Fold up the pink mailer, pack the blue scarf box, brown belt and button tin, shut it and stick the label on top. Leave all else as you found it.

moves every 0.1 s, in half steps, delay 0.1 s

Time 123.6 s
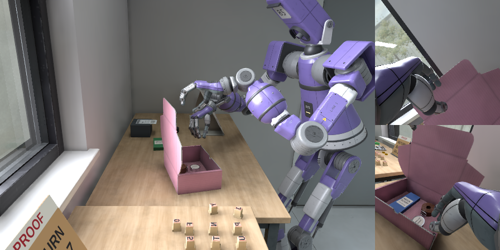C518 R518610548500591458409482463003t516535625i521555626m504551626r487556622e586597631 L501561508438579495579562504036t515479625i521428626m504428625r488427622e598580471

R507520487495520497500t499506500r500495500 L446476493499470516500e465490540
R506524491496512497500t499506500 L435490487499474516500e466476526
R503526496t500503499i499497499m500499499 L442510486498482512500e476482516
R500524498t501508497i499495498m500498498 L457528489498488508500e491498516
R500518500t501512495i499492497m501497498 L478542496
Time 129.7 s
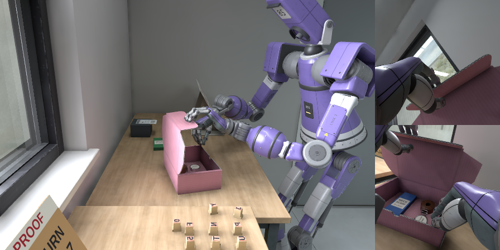C518 R519614546497589455405483473000t515541624i521551626m504549625r488551622e591600628 L506580510409534474532594510031t515475624i522429624m504429625r487432622e620601481

R477452522500500502500t500481500i501519500m500517500r500521500 L545476480513508466500i499501501m500500501r500496500
R470444527499500504500t500482500i500516500m500518500 L541484470515510468500m500504501
R466444528499500504500t500489500i500512499 L535490458517510469500
R466446528499502504500 L528494453519510469500
R466450526499504504500 L519498445522508472500e505462434
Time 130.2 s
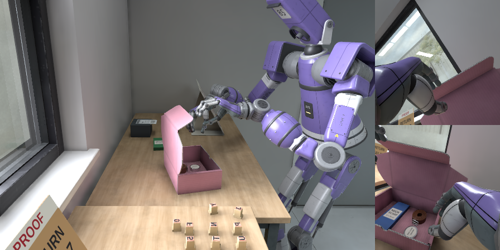C518 R511600552494589455406480473034t515522624i521571625m504571625r488572622e583594631 L518575503423562487560578518037t515479625i521427625m504427625r487427622e624596468

R469456520499504504500 L508502442524506472500e504458438
R470460518500504502500 L502504439526506473500e506456442
R470462516500504502500 L500504439526506473500
R472466517500504502500 L499506436526506473500
R470464516499506504500 L497504436526504473500
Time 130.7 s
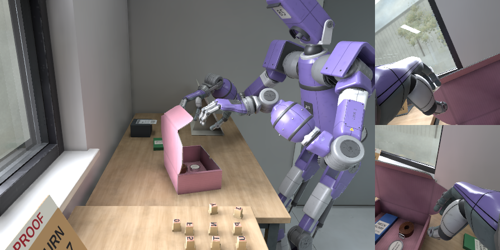C518 R503588558490588454405477477036t515521625i521572625m504572625r488573622e576590632 L520577487441580508578555529037t515479625i521427625m504427625r487427622e625585453

R468464516498506502500 L495506436526504473500
R467466514498506500500 L490506441526504475500
R456474507499508496500 L477506442526500475500
R443484501498512489500 L462508447526494475500
R428496494496514481500 L442510456525490477500
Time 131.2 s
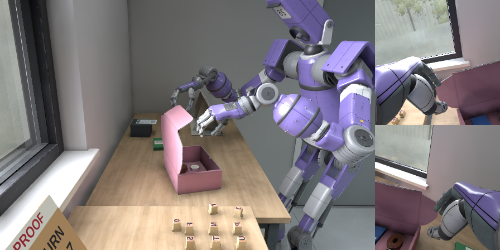C518 R493580561488588454404478483036t515521625i521572625m504572625r488573622e567585628 L517578472461588529589527537037t515479625i521427625m504427625r487427622e621575447

R417502487495516476500 L426512463523486478500
R424512481495516476500 L427516475518484481500
R437518477494518478500 L435520487515482485500
R460526474495516487500 L451526502510484490500
R482532468497514493500 L466530518507486495500
